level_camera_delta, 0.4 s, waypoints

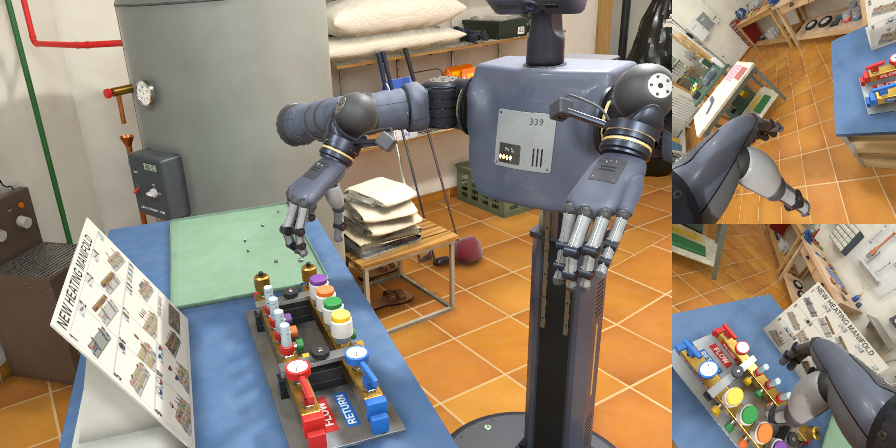R -61 430 987, -1 100 -1, -81 -1 -58, 61, tips 15 9 125, 23 85 126, 6 84 125, -10 40 66, -21 39 59. L 291 374 739, 0 100 0, 70 0 71, 96, tips 15 12 123, 21 -106 124, 4 -106 125, -13 -107 122, -28 -104 102. Base. Camera 682, -3 38 93, 100 8 0

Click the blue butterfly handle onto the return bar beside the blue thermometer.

R498499504501499499500t500501500i500500500m500501500r500500500l500500500 L500500499 B500500500
